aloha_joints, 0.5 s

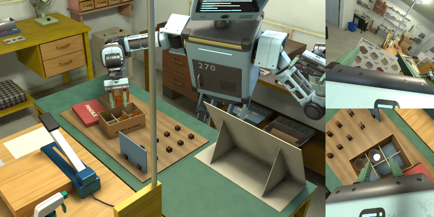R joints 85 68 -56 108 -95 70 -5, 533 -323 131, 37 33 -87, 66 -75 0, 50. L joints 30 46 63 144 -98 85 24, 356 433 384, 97 -20 -11, -17 -96 24, 110. Torso joints 435. Base. Camera 1652 478 966, -75 -38 -53, -45 89 0
[0.519, 0.795, 1.100, 2.510, -1.715, 1.481, 0.416, 1.00, 1.478, 1.183, -0.977, 1.892, -1.666, 1.223, -0.082, 0.45, 0.435, 0.000, 0.000, 0.000]

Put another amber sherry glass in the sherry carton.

[0.519, 0.795, 1.101, 2.511, -1.716, 1.481, 0.417, 1.00, 1.477, 1.185, -0.976, 1.892, -1.664, 1.222, -0.083, 0.45, 0.435, -0.023, -0.066, -0.197]
